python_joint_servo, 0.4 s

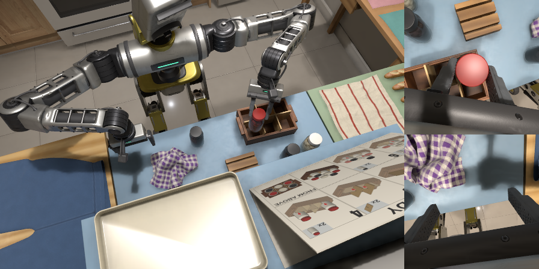R joints 118 55 -102 128 -71 89 -109, 327 -187 981, 0 0 -100, 0 -100 0, 110. L joints 92 90 -71 139 96 -77 21, 344 264 1001, 41 -24 -88, -50 -86 0, 47. Torso joints 351. Base. Camera 713 -22 1849, -38 7 -92, 28 96 -4
right.servo_j([2.065, 0.959, -1.788, 2.239, -1.233, 1.550, -1.896])
right.gripper.move(0.110)
left.servo_j([1.612, 1.566, -1.242, 2.433, 1.676, -1.347, 0.373])
left.gripper.move(0.047)
torso.move(0.351)
base.move(0.000, 0.000, 0.000)

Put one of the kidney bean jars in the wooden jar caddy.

left.servo_j([1.588, 1.575, -1.258, 2.441, 1.647, -1.317, 0.379])
left.gripper.move(0.037)
